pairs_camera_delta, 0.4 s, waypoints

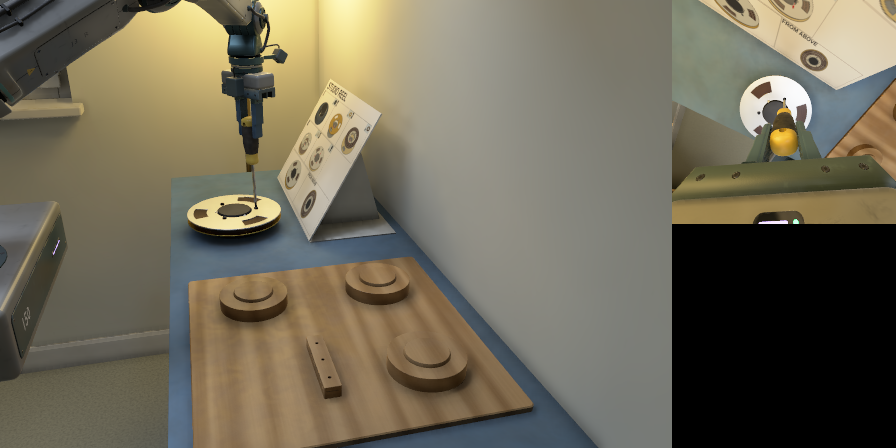R -179 -196 1218, 0 92 40, 77 26 -59, 31. Base. Camera 1320, 0 -92 -40

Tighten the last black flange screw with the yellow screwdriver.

position x=+2 y=+3 z=+4 rotation rx=+0.1 ry=+47.2 rz=+20.2 grip=-10 | base forward=+0 left=+0 turn_left=+0.0
